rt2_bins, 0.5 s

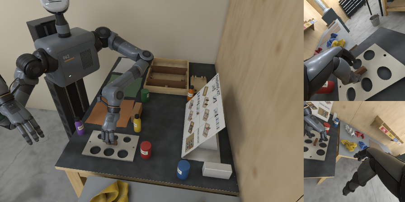R 337 -401 1066, 0 0 -100, 100 0 0, 96, tips 17 -13 122, 29 106 123, 6 107 125, -18 107 121. L 479 -137 888, -1 0 -100, -47 88 1, 40, tips 17 -19 124, 26 -75 125, 6 -75 125, -15 -75 121. Base. Camera 1054 -528 1679, -47 61 -64, 78 62 1

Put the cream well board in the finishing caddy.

0 128 128 128 128 128 128 0 128 128 128 128 128 128 128 128 128 128 128 128 130 126 111 126 127 128 148 128 128 128 128 128 128 128 128 128 128 128 128 128 128 128
